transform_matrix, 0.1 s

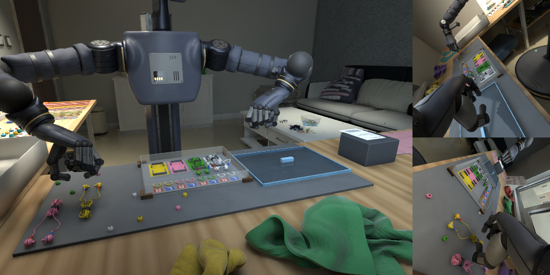R 542 -278 65, 34 -1 -94, 3 100 0, 15, tips 18 26 107, 17 68 108, 6 44 74, -10 40 66, -21 39 59. L 441 239 105, 0 0 -100, -2 100 0, 11, tips 17 -28 107, 17 -65 108, 7 -44 74, -10 -40 66, -21 -39 59. Base. Camera 1110 -147 324, -91 28 -30, 29 96 -2
right matrix: -0.941 0.033 0.337 0.542 0.033 0.999 -0.008 -0.278 -0.337 0.004 -0.941 0.065; gripper: 0.015; thumb: 0.018 0.026 0.107; index: 0.017 0.068 0.108; middle: 0.006 0.044 0.074; ring: -0.010 0.040 0.066; little: -0.021 0.039 0.059
left matrix: -1.000 -0.018 -0.003 0.441 -0.018 1.000 -0.002 0.239 0.003 -0.002 -1.000 0.105; gripper: 0.011; thumb: 0.017 -0.028 0.107; index: 0.017 -0.065 0.108; middle: 0.007 -0.044 0.074; ring: -0.010 -0.040 0.066; little: -0.021 -0.039 0.059
base: 0.000 0.000 0.000

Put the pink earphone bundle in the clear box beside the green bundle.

right matrix: -0.941 0.032 0.337 0.558 0.030 0.999 -0.012 -0.320 -0.338 -0.001 -0.941 0.064; middle: 0.006 0.044 0.073
left matrix: -1.000 -0.018 -0.003 0.441 -0.018 1.000 -0.001 0.238 0.003 -0.001 -1.000 0.105
